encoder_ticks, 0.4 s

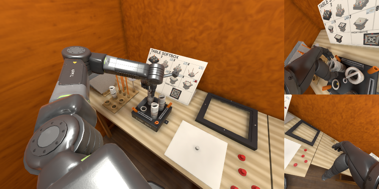R joints 101 59 -52 119 -96 108 -125, 393 -257 1212, 0 0 -100, 100 0 0, 96, tips 15 -12 123, 21 106 124, 4 106 125, -13 107 122, -28 104 102. L joints 102 68 -110 119 53 -92 111, 434 387 950, 0 0 -100, -52 -85 0, 49, tips 15 -14 125, 24 -78 125, 6 -79 125, -10 -40 66, -22 -39 59. Torso joints 303. Base. Head 46 42. Camera 66 60 1399, 49 54 -69, 72 -69 -2
3195,2719,1455,3406,957,3281,624,96,15,-12,123,21,106,124,4,106,125,-13,107,122,-28,104,102,3210,2823,801,3397,2655,1000,3312,49,15,-14,125,24,-78,125,6,-79,125,-10,-40,66,-22,-39,59,303,0,0,2048,2576,2531

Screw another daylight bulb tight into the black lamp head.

3195,2719,1455,3406,957,3281,624,96,15,-12,123,21,106,124,4,106,125,-13,107,122,-28,104,102,3210,2824,801,3398,2655,1002,3306,44,15,-19,125,24,-74,125,6,-75,125,-10,-40,65,-21,-40,59,303,0,0,2048,2576,2531
